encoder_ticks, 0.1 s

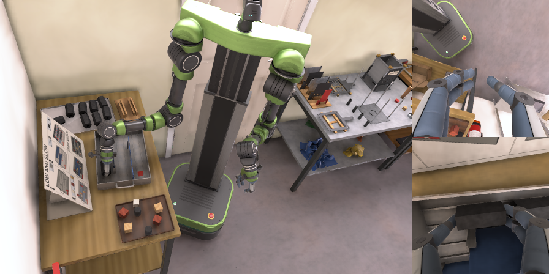R joints 44 -1 102 31 -86 105, 406 -478 37, -3 -15 -99, -86 -50 10, 75, tips 0 -45 145, 12 47 146, -12 46 146. L joints -14 -21 140 -36 -97 -128, 340 222 156, 0 0 -100, 64 77 0, 21, tips 0 20 146, 12 -18 146, -12 -19 147. Torso joints 708. Base. Camera 1253 71 1484, -65 -6 -76, -27 95 16
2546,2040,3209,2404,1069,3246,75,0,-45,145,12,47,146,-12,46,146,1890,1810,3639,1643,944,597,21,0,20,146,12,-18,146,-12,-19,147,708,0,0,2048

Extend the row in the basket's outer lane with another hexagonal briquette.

2543,2041,3205,2399,1069,3247,78,0,-48,145,12,49,146,-12,49,146,1890,1811,3639,1643,944,597,21,0,20,146,12,-19,146,-12,-19,147,708,0,0,2048
